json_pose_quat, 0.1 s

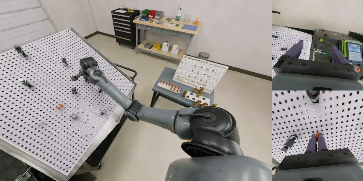R 733 -286 1131, 51 2 -86, 86 3 51, 10. L 384 261 1338, 0 0 -100, 0 100 0, 94. Base. Head -60 52. Camera 198 -65 1611, 31 -53 -79, -86 -51 0
{"right": {"position": [0.733, -0.286, 1.131], "rotation": [0.184, 0.671, 0.693, 0.192], "gripper": 0.010}, "left": {"position": [0.384, 0.261, 1.338], "rotation": [0.000, 0.000, -1.000, 0.000], "gripper": 0.094}, "base": [0.000, 0.000, 0.000], "head": [-1.040, 0.912]}

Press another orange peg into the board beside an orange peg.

{"right": {"position": [0.734, -0.287, 1.129], "rotation": [0.185, 0.670, 0.693, 0.191], "gripper": 0.000}, "head": [-1.038, 0.912]}
